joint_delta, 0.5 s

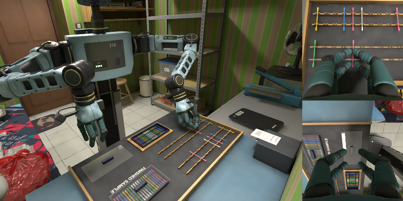R joints 74 44 -71 99 -100 100 40, 489 -191 145, 0 0 -100, -98 -21 0, 26, tips 19 -21 131, 19 21 131, -19 21 131, -19 -21 131. L joints 93 54 -120 115 -135 60 1, 511 236 39, 49 10 -86, 21 -98 0, 0, tips 19 7 131, 19 -8 131, -19 -10 131, -19 10 131. Torso joints 712. Base. Camera 986 -249 492, -78 45 -43, 51 86 -4

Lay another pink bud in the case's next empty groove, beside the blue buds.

R500501500501500500501501t500500500i500500500m500500500r500500500 L531505520521572532467500t500495498i500507497m500508497r500492497 B500500500
